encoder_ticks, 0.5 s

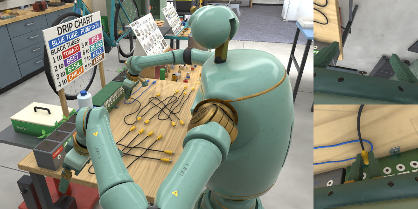R joints 86 54 -78 91 95 -89 68, 612 -340 41, 30 -2 -95, 8 100 0, 13. L joints 58 81 -32 132 109 -104 79, 459 359 166, 43 -1 -90, 0 100 -1, 110. Torso joints 232. Base. Camera 63 799 692, 28 -83 -49, -95 -31 -2
3024,2666,1158,3078,3126,1041,2819,13,2705,2975,1685,3548,3288,864,2942,110,232,0,0,2048

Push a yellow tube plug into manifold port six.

3033,2645,1170,3043,3141,1042,2744,0,2704,2975,1685,3547,3288,864,2941,110,232,0,0,2048
